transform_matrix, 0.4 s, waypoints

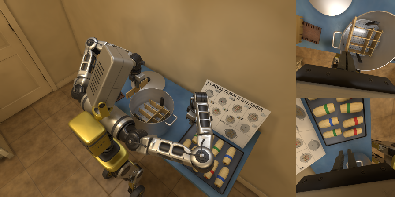R 375 -339 255, 0 0 -100, -100 0 0, 14. L 347 73 292, 0 0 -100, -3 -100 0, 3. Base. Camera -181 -513 1109, 47 43 -77, 66 -75 -2
right matrix: 0.000 -1.000 0.001 0.375 -1.000 0.000 0.000 -0.339 0.000 -0.001 -1.000 0.255; gripper: 0.014
left matrix: 1.000 -0.027 -0.003 0.347 -0.027 -1.000 0.004 0.073 -0.003 -0.004 -1.000 0.292; gripper: 0.003
base: 0.000 0.000 0.000

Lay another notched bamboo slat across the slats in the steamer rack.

right matrix: 0.000 -1.000 -0.001 0.375 -1.000 0.000 0.002 -0.339 -0.002 0.001 -1.000 0.254
left matrix: 0.998 -0.069 -0.002 0.354 -0.069 -0.998 -0.002 -0.011 -0.002 0.002 -1.000 0.256; gripper: 0.000
